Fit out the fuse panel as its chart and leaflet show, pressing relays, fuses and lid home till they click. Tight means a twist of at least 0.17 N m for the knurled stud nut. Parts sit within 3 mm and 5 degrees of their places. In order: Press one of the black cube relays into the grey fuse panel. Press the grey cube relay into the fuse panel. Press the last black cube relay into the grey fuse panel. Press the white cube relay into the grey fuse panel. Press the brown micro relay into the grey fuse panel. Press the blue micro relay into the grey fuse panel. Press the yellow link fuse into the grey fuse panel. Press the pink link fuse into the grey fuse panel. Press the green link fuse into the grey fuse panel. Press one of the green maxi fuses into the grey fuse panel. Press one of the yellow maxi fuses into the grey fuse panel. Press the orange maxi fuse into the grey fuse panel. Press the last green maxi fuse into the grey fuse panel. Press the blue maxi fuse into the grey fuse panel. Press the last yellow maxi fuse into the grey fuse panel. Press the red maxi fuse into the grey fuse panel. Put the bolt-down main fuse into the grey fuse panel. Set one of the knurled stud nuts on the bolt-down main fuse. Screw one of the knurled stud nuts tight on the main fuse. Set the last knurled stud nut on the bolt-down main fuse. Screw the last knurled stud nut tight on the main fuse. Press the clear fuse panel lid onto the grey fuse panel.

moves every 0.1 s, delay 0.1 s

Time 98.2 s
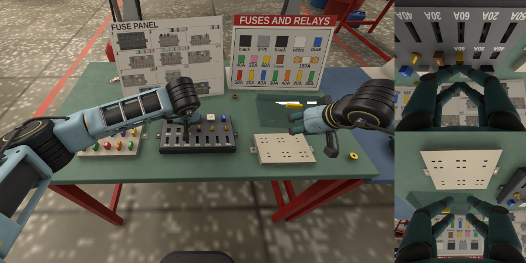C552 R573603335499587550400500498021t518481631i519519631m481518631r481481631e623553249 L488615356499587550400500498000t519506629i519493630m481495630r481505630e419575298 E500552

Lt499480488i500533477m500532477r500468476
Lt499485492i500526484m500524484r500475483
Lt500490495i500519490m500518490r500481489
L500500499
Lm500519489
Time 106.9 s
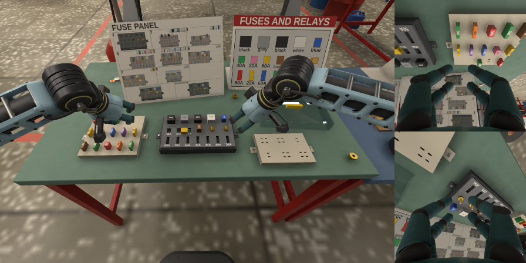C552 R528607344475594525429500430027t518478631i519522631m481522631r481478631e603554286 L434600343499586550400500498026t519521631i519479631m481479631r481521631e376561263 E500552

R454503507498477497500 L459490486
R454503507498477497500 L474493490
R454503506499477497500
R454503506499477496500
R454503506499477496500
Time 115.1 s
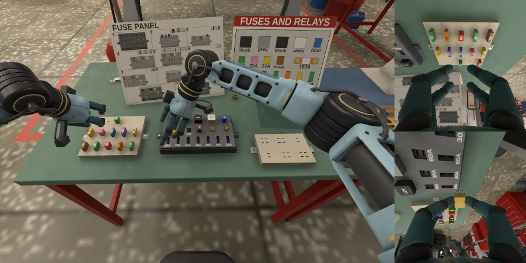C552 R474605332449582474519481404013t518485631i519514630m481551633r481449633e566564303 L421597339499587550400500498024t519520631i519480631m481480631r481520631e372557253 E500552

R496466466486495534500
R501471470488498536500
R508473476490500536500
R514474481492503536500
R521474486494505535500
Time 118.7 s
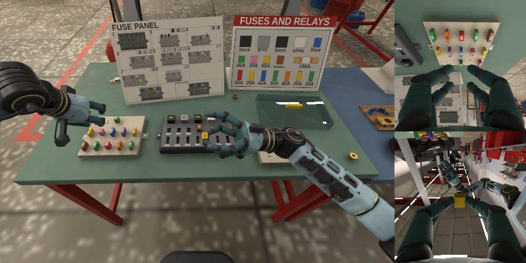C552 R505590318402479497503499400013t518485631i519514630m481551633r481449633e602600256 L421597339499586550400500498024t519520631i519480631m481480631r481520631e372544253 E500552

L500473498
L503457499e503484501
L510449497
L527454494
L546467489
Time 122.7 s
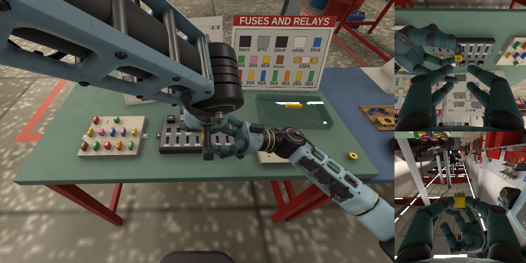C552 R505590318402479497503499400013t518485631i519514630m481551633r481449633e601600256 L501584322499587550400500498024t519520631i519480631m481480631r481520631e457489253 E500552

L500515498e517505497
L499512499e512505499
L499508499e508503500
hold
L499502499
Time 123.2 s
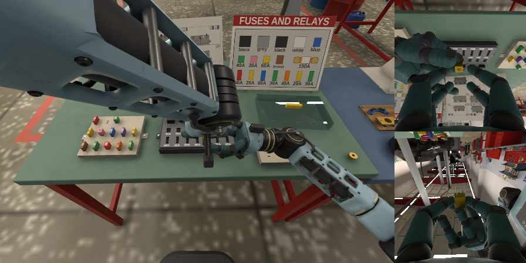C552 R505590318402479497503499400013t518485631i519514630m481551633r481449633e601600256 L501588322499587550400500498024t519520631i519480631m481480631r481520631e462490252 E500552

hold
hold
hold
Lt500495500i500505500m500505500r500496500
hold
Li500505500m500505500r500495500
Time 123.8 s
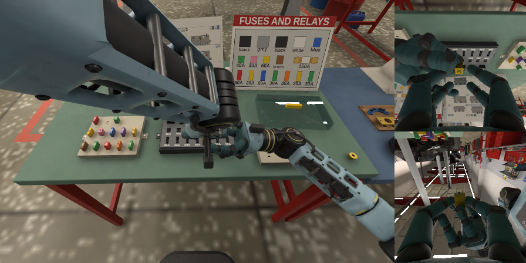C552 R505590318402479497503499400013t518485631i519514630m481551633r481449633e601600256 L502589322499587550400500498020t519518631i519482631m481482631r481519631e462490252 E500552

Lt500495500i500505500m500505500r500496500
Li500500499m500505500r500496500
Lt500495500i500499500m500505500r500496500
Lt500497500m500505500r500496500
Lt500501500m500505500r500496500
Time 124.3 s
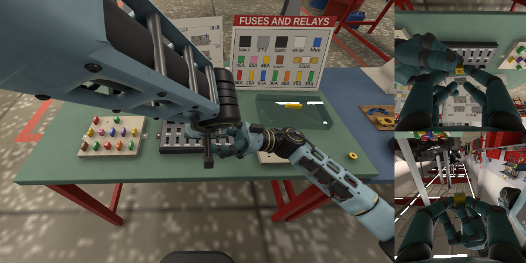C552 R505590318402479497503499400013t518485631i519514630m481551633r481449633e601600256 L502589322499587550400500498012t519512631i519483631m481489631r481513631e462490252 E500552

Lm500505500r500496500
Lm500505500r500496500
Lr500496500
Lt500495498i500508497m500506497r500494497
Lt500484492i500525488m500522486r500478487
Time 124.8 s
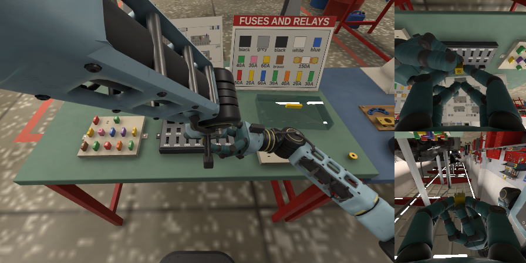C552 R505590318402479497503499400013t518485631i519514630m481551633r481449633e601600256 L502589322499587550400500498012t519512631i519484631m481494631r481508631e462490252 E500552

Lt500498500i500501500m500501500r500496500
Lt500491496i500516493m500516491r500484492
Lt500481490i500531482m500530479r500470480
Lt500474483i500541471m500539466r500462468
Lm500539467
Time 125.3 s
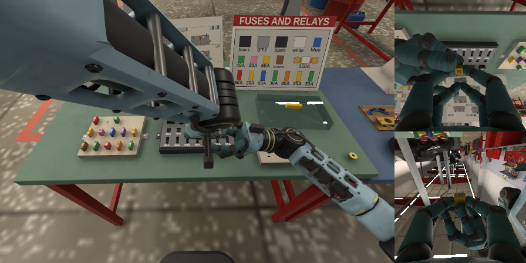C552 R505590318402479497503499400013t518485631i519514630m481551633r481449633e601600256 L502589322499587550400500498007t519509629i519486630m481496630r481505630e462490252 E500552

Lt500475485r500463469
hold
Lt500476485
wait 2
Rt500485500i500510500m500506500r500494500
Rt500483499i500509499
Rt500483499i500508499r500494500
Rt500491500i500511500m500506500r500494500
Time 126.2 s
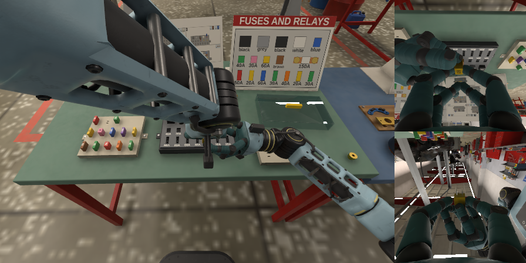C552 R505590318402479497503499400032t518472630i519520630m481556632r481444633e601600256 L502589322499587550400500498007t519509629i519486630m481496630r481506630e462490252 E500552

Rt500500501i500508501m500506500r500494500
Rt500504501i500505501m500506499r500494499
Ri500502501m500506499r500495499
Rm500504499r500496499
hold
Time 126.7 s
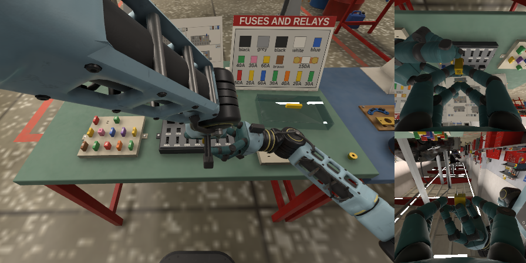C552 R505590318402479497503499400041t518471631i519528631m481565632r481436632e601600256 L502589322499587550400500498007t519509629i519486630m481496630r481506630e462490252 E500552

hold
hold
hold
R497499499
hold
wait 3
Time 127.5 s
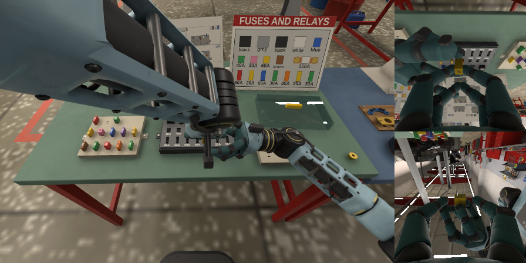C552 R504590318402479497503499400041t518471631i519529631m481566631r481434631e601600256 L502589322499587550400500498007t519509629i519486630m481496630r481506630e462490252 E500552

R502501499
R508502499
R519504499 Lt500477486
R530506500
R544509501
R552511501
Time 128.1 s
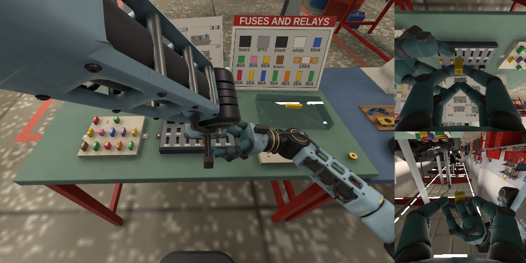C552 R511592318402479497503499400041t518471631i519529631m481566631r481434631e604598253 L502589322499587550400500498007t519509629i519486630m481496630r481506630e462490252 E500552

R542508500
R525505499
hold
hold
hold
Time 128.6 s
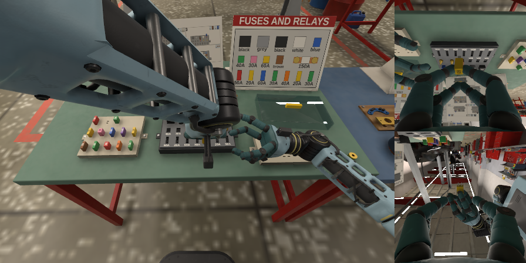C552 R524594319402479497503499400041t518471631i519529631m481566631r481434631e607596251 L501589322499587550400500498007t519509629i519486630m481496630r481506630e462490253 E500552

hold
hold
R498499498499498497500
R495500495496495493500
R493502492493492487500e505491509
R492505490489489479500e506487512 Li500540470
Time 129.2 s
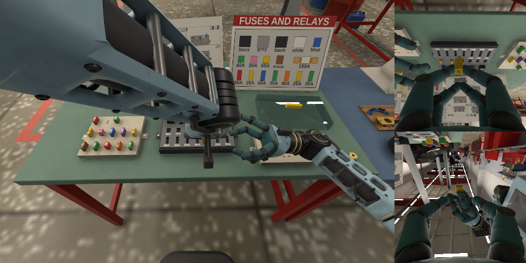C552 R523594318402483495506496400041t518471631i519529631m481566631r481434631e608594252 L501589322499587550400500498007t519509629i519486630m481496630r481506630e462490252 E500552

R494508489485489472500e508482515
R498512490481491464500e511475518
R505516493479496457500e513469518
R514518499478503451500e514465517
R525518507478513447500e515461514
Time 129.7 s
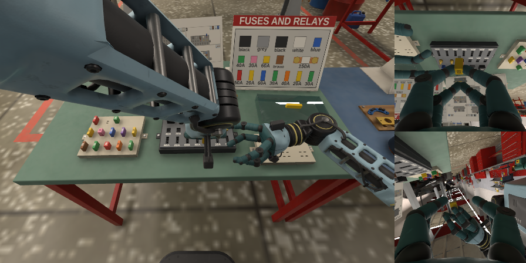C552 R522600314404523482511469406041t518471631i519529631m481566631r481434631e613585258 L501589322499587550400500498007t519509629i519486630m481496630r481506630e462490252 E500552

R537516515480524446500
R547511522484534447500
R554505526490543451500
R559498528496549456500e512462496
R561491529503553462500e512464491
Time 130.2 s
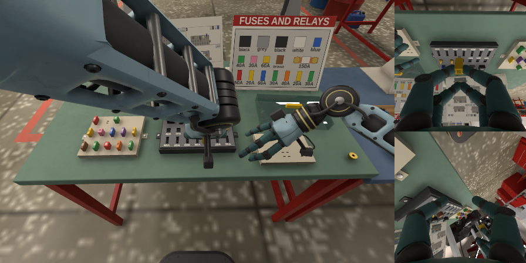C552 R539607321438579499449460424041t518471631i519529631m481566631r481434631e618569260 L501589322499587550400500498007t519509629i519486630m481496630r481506630e462490252 E500552

R560483529508553470500e510469489
R555476527512550477500e509474488
R548473523515545484500e506479489
R540473518516538489500e505483489
R531476513514530493500e504487491
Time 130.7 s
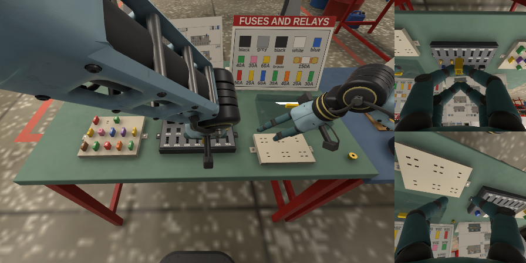C552 R563600334484591537404494475041t518471631i519529631m481566631r481434631e621558255 L501589322499587550400500498007t519509629i519486630m481496630r481506630e462490252 E500552

R521482508511521496500
R511488504
R505494501503506499500
hold
R499499499
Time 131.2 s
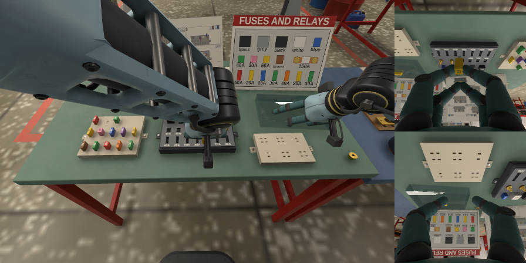C552 R571594337499587550400500498041t518471631i519529631m481566631r481434631e622556254 L501589322499587550400500498007t519509629i519486630m481496630r481506630e462490253 E500552

hold
hold
L495504508500503500500
L491509518500506500500
L487514530500510500500
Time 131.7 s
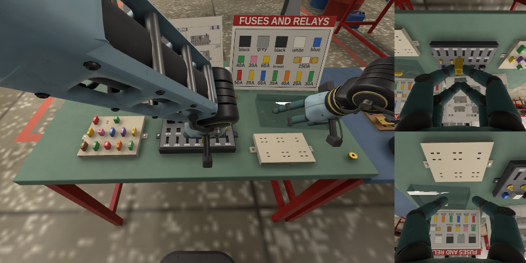C552 R570594337499587550400500498041t518471631i519529631m481566631r481434631e622556254 L500590324500587550400500500007t519509629i519486630m481496630r481506630e461491255 E500552

L485517538500513500500t500477487i500540469
L483519542500515500500e485512542
L483520543500516500500e468517553
L482520543501516500500e454523559
L481520543501515500500e448529558
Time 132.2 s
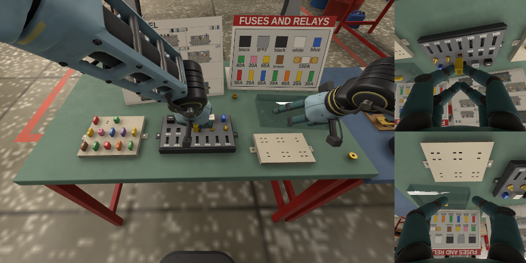C552 R570594337499587550400500498041t518471631i519529631m481566631r481434631e622556254 L495597340510587548402500520007t519509629i519486630m481496630r481506630e453496272 E500552

L481519540501513500500e453531549
L484516535501512500500
L489510523
hold
L497501503
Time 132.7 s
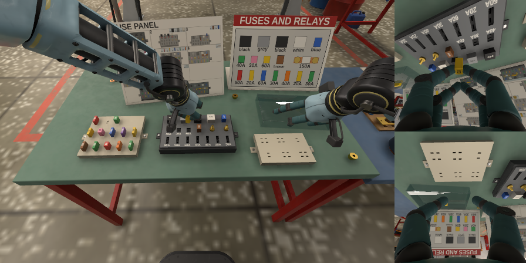C552 R571594337499587550400500498041t518471631i519529631m481566631r481434631e623556253 L490603352516587546406499534007t519509629i519486630m481496630r481506630e439505286 E500552

hold
hold
hold
Le489507506
L500500499e472518514
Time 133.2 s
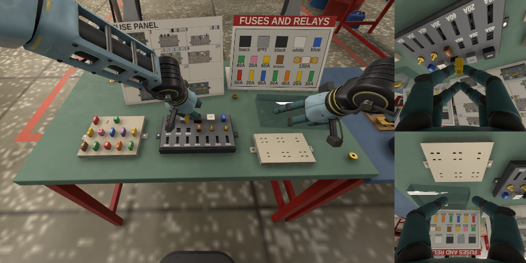C552 R571594337499587550400500498041t518471631i519529631m481566631r481434631e622556253 L490603353516587547406499534007t519509629i519486630m481496630r481506630e439506286 E500552

Le456532522
L499500499e448544525
L498499500e448554524
Le453561521
Le459566517
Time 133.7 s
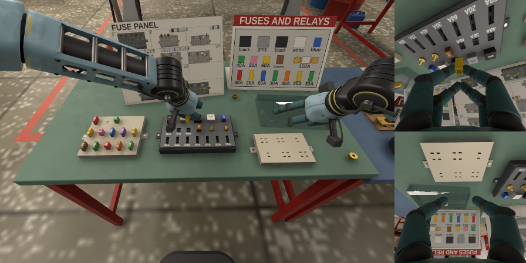C552 R571594337499587550400500498041t518471631i519529631m481566631r481434631e623556253 L491603352516587546406499535007t519509629i519486630m481496630r481506630e420522295 E500552

Le467571514
Le475572510
Le483572506
Re499503501 L498500500e490573502
Le499574499
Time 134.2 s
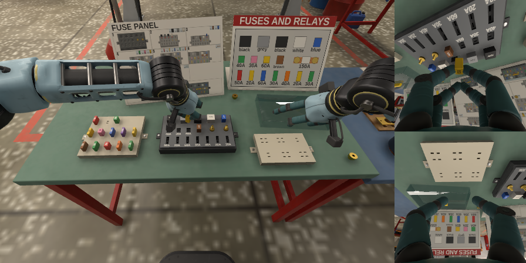C552 R571594337499587550400500498041t518471631i519529631m481566631r481434631e623556253 L491603353516587547406499534007t519510629i519486630m481496630r481506630e411549299 E500552

Le505574495
Le511570492
Le513552493
L499501499
hold
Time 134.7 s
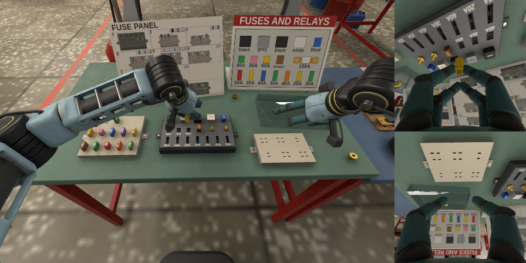C552 R571594337499587550400500498041t518471631i519529631m481566631r481434631e622557253 L490603353516587546406500534007t519510629i519486630m481496630r481506630e413573297 E500552

hold
hold
hold
L499504501500494500500
L498510504500487500500
L497515507500481500500
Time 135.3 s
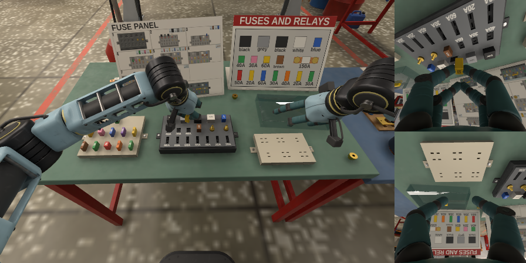C552 R571594337499587550400500498041t518471631i519529631m481566631r481434631e622557253 L490604353515587547405499531007t519510629i519486630m481496630r481506630e414574297 E500552

L497517507501479500500
L497519506501479500500
L497521503501481500500
L497523501500486500500
L498522500
